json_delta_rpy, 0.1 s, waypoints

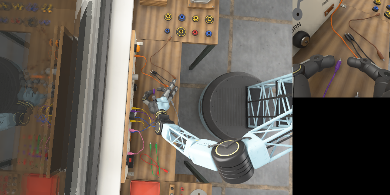R 742 -53 48, 18 -76 -62, -94 -33 13, 24, tips 0 -25 158, 30 124 157, 0 23 160, -30 125 157. Base. Camera 793 118 1467, 0 -9 -100, -100 -3 1

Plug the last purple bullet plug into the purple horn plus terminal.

{"arm": {"position": {"x": -2.3, "y": 6.9, "z": -20.5}, "rotation": {"roll": 0.2, "pitch": -0.1, "yaw": 0.2}, "thumb": {"thumb_x": 0.0, "thumb_y": 0.1, "thumb_z": 0.0}, "index": {"index_x": 0.0, "index_y": -0.3, "index_z": 0.3}, "middle": {"middle_x": 0.0, "middle_y": 0.1, "middle_z": -0.1}, "ring": {"ring_x": 0.0, "ring_y": -0.1, "ring_z": 0.1}}}
